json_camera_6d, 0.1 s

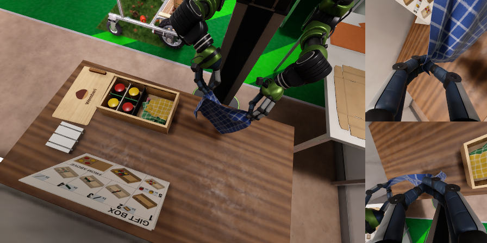R 90 -118 604, 9 73 68, -85 -30 43, 0, tips 0 -3 144, 12 1 145, -12 3 146. L 262 -24 634, -53 78 32, -16 -47 87, 0, tips 0 4 146, 12 -2 147, -12 -5 147. Base. Camera 813, 7 -41 -91
{"right": {"position": [0.090, -0.118, 0.604], "rotation": [-0.520, 0.613, -0.595, -0.850, -0.301, 0.432], "gripper": 0.000, "thumb": [0.000, -0.003, 0.144], "index": [0.012, 0.001, 0.145], "middle": [-0.012, 0.003, 0.146]}, "left": {"position": [0.262, -0.024, 0.634], "rotation": [-0.833, -0.411, -0.372, -0.158, -0.468, 0.870], "gripper": 0.000, "thumb": [0.000, 0.004, 0.146], "index": [0.012, -0.002, 0.147], "middle": [-0.012, -0.005, 0.147]}, "base": [0.000, 0.000, 0.000]}

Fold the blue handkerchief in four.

{"right": {"position": [0.084, -0.111, 0.609], "rotation": [-0.605, 0.581, -0.545, -0.795, -0.396, 0.460], "gripper": 0.000, "thumb": [0.000, 0.014, 0.134], "index": [0.012, -0.012, 0.138], "middle": [-0.012, -0.012, 0.138]}, "left": {"position": [0.264, -0.028, 0.626], "rotation": [-0.878, -0.355, -0.322, -0.147, -0.440, 0.886], "gripper": 0.000, "thumb": [0.000, -0.020, 0.130], "index": [0.012, 0.017, 0.136], "middle": [-0.012, 0.014, 0.136]}, "base": [0.000, 0.000, 0.000]}
